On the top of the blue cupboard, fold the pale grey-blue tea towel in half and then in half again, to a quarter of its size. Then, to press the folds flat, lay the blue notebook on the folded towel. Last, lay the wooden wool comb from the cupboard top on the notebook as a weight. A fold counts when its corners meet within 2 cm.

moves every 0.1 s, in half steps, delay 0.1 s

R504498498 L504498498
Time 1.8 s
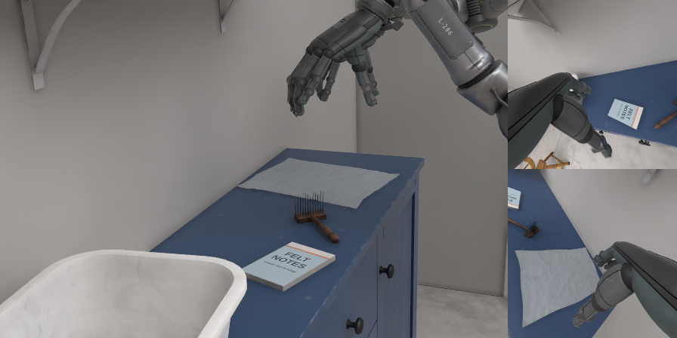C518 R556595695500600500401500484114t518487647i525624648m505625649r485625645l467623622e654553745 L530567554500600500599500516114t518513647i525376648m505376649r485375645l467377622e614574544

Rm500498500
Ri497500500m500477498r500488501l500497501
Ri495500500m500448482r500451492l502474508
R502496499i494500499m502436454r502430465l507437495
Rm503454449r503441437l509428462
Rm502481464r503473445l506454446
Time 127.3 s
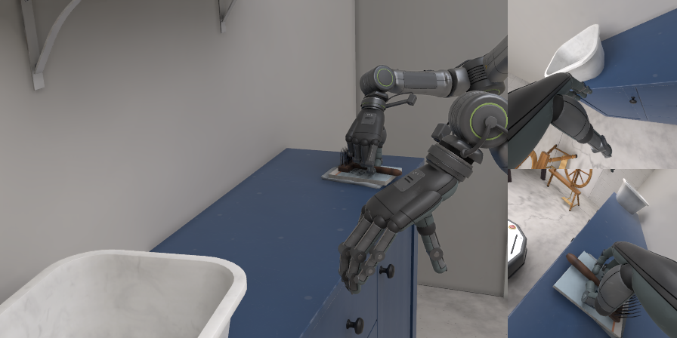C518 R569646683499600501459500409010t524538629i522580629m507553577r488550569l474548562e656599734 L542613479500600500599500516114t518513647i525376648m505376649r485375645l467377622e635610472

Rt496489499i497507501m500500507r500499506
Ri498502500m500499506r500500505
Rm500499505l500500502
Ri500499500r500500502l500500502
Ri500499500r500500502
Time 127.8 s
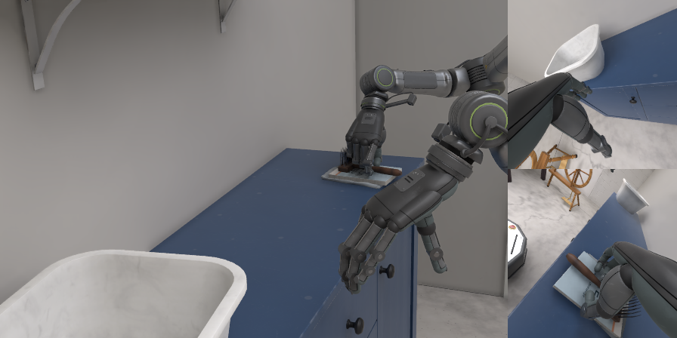C518 R569646683499600501459500409028t519524628i519588629m507552588r488548577l474547569e656599734 L542613479500600500599500516114t518513647i525376648m505376649r485375645l467377622e635610472

Rl501500502
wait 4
R502494499
R502478499499500498500
R502458499
R502430499
R508412499
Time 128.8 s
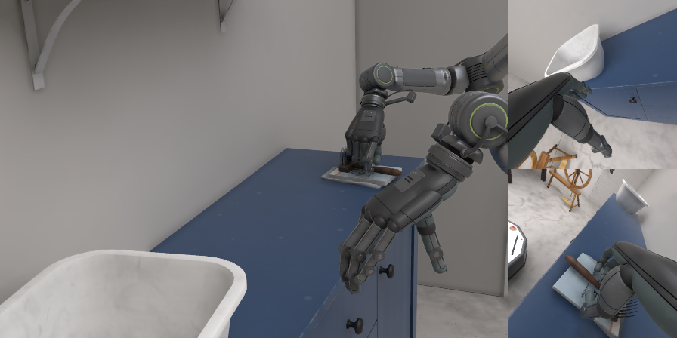C518 R569643683500600500459500409028t519524628i519588629m507552588r488548579l475547571e655597735 L542613479500600500599500516114t518513647i525376648m505376649r485375645l467377622e635610472

R522398505
R538398511
R552406518
R557422518
R549442515
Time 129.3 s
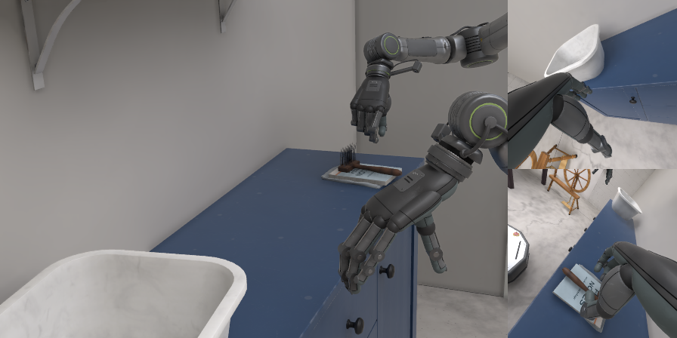C518 R576621685500600501459500409028t519524628i519588629m507552588r488548579l475547571e658568751 L542613479500600500599500516114t518513647i525376648m505376649r485375645l467377622e635610472

R535460509
R520478504
hold
hold
hold
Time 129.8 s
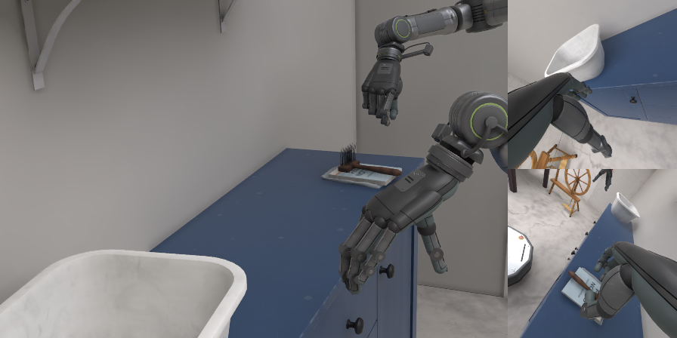C518 R581615687500600500459500409028t519524628i519588629m507552588r488548579l475547571e660555755 L542613479500600500599500516114t518513647i525376648m505376649r485375645l467377622e635610472

hold
hold
hold
hold
hold
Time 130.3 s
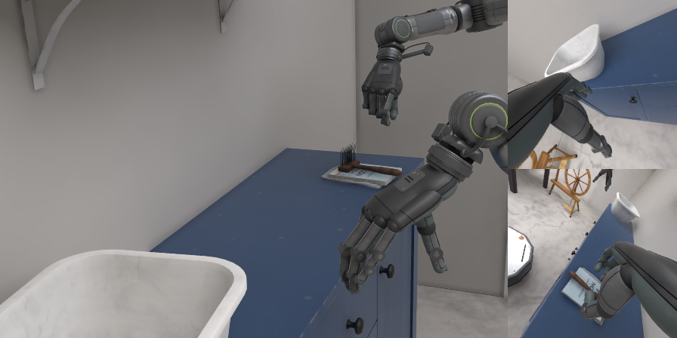C518 R581615687500600500459500409028t519524628i519588629m507552588r488548579l475547571e661555755 L542613479500600500599500516114t518513647i525376648m505376649r485375645l467377622e635610472

hold
hold
hold
hold
hold
